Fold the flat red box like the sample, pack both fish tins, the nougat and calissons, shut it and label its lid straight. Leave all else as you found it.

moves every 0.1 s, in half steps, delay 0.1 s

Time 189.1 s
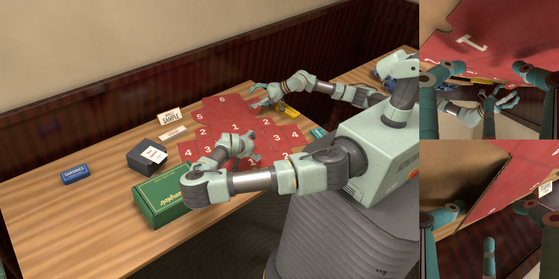C542 R552740590422560519437425478074t500455647i539523646m461523646e665711557 L541741508541566563412546509074t500545646i539477647m461477647e492685407

R488500493504504501500 L504524498
L504520498
R497500497503502500500 Lt500503501
hold
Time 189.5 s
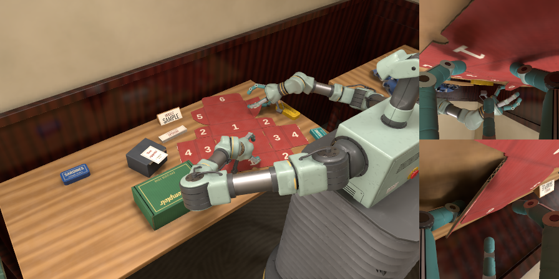C542 R550740589422559522437425478074t500455647i539523646m461523646e663713557 L540743508540566563411545510071t500541645i539477647m461477647e493687407

Lt500506502
Lt500508502
Lt500509502
R497492497499496504500 Lt500510502
R489484491499488510500 Lt500511503
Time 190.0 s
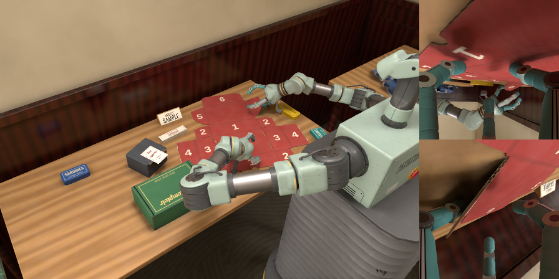C542 R549740589422559523437426478074t500455647i539523646m461523646e663713556 L540743508540566564411544510071t500540645i539477647m461477647e493687407

R479474485500482513500
R471466478500476516500 Lt500512502
R467458475500472516500 Lt500513502
R468454470498470514500t500503499
